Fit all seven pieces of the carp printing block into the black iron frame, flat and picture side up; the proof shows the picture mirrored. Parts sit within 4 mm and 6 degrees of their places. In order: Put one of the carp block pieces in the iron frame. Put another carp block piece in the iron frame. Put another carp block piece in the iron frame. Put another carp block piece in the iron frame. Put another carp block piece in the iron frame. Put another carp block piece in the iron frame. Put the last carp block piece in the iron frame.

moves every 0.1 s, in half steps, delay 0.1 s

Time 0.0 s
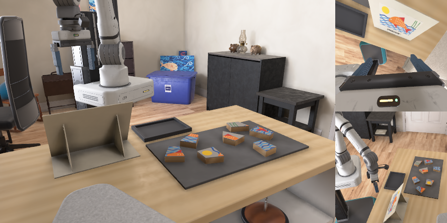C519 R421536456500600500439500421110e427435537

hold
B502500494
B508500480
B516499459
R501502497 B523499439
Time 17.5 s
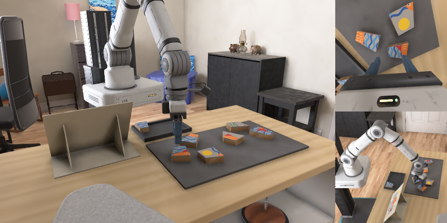C519 R505585431500600499507499400061e473461489

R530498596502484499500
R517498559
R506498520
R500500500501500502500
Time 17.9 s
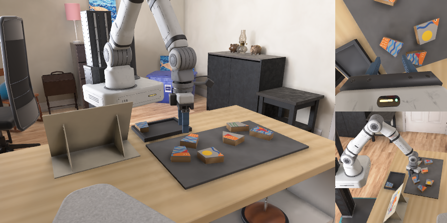C519 R509585444501600500514500401062e475457495

hold
hold
R495496479500504500520
R491494452500510500500
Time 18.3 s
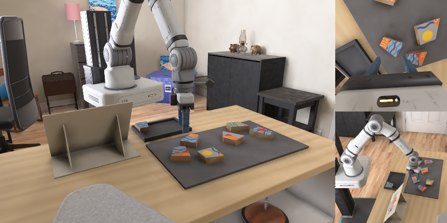C519 R509585444500600500514500401062e475457495

R486498417500516500500
R483502398500518500500
R483514409500516500500
R489524442499512498500
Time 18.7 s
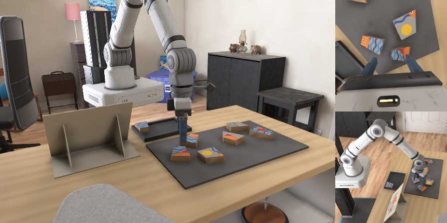C519 R506585427500600500503500400082e474462488

R496520473
hold
hold
hold
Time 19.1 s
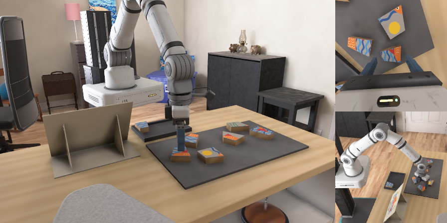C519 R505588421500600500499500400082e473467483

hold
R500516500
R500532500
R500538500
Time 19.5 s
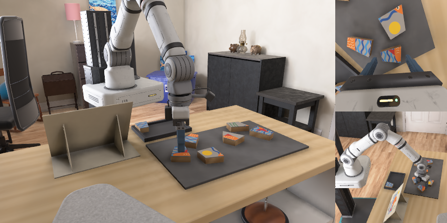C519 R505591421500600500499500400082e474469481

R500532500
R500520500
R500512500
R500506500
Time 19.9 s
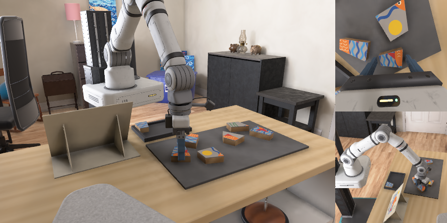C519 R505596421500600500499500400082e475472480

hold
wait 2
R500498500500500500480
hold
hold
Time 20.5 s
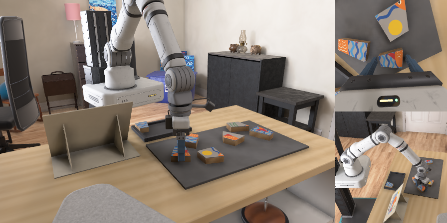C519 R505596421500600500499500400082e475472479

hold
hold
hold
R498484501
R498458501500500500496
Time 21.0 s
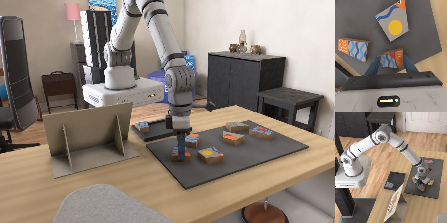C519 R505596421500600500499500400065e475472479

R500444510
R501452529500496500500
R499470552501490502500
R496482576501486502500
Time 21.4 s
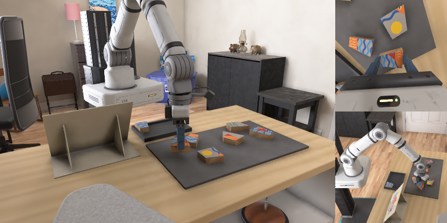C519 R505587425500600500501500400065e473464486

R492490591500484500500
R489496600500482500500
R482498600502480499500
R476500599503480501500
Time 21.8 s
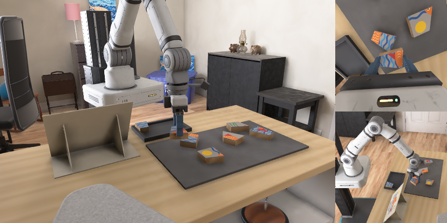C519 R504585441500600499511499401065e472457494

R468498598501482502500
R461498595500482500500
R453498591500482500500
R446500586500480500500
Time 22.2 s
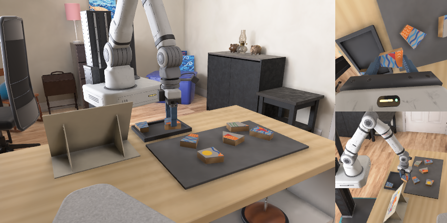C519 R497585461500600499524499403065e469449504

R445502582501482502500
R446504574503484501500
R455510558503486501500
R465518541500490500500
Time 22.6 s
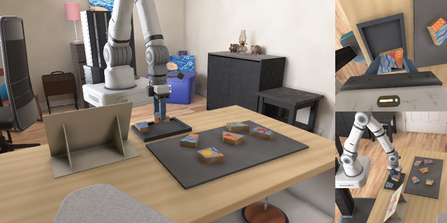C519 R485585480500600500538500407065e464442512

R478520525500494500500
R490518510
R497512502
hold
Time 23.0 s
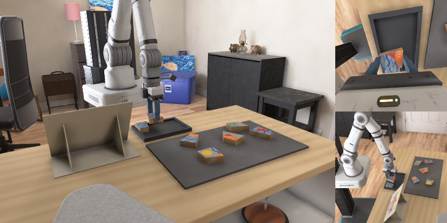C519 R481589484500600500541500409065e464443511

hold
hold
R502502499
R502504499500498500500
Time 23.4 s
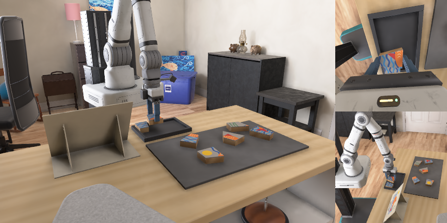C519 R481590484500600500541500409065e464444510

R502506499
R502508499
R500510500
R500510500
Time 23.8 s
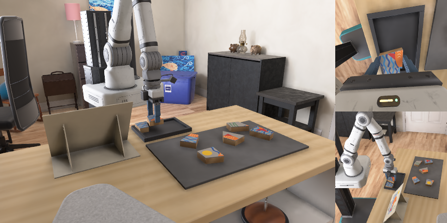C519 R481591484500600500542500409065e465444509

R500510500
R500510500
R498510501
R498510501
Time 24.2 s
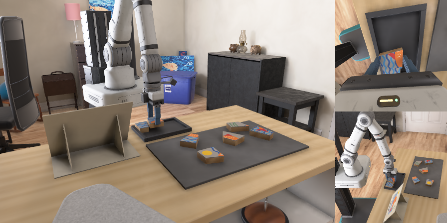C519 R481593484500600500542500409065e467446507

R498510501
R498510501
R497510502
R497508502
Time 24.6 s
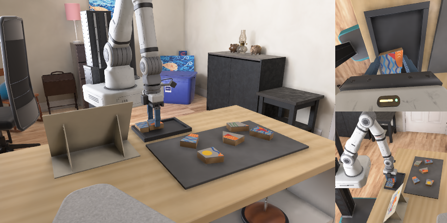C519 R481596484500600500542500409065e468448505

R497506502
hold
hold
hold
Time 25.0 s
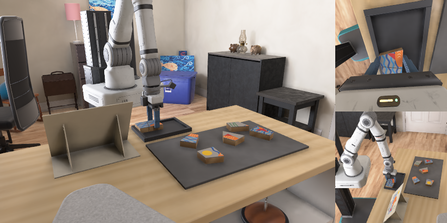C519 R481596484500600500542500409065e468448504

R500500500
hold
hold
hold
R500500500500500500521
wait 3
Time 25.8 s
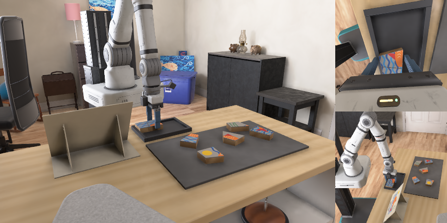C519 R481596484500600500542500409081e468448504

hold
hold
R500494500
R500478500
R504460495500504500500
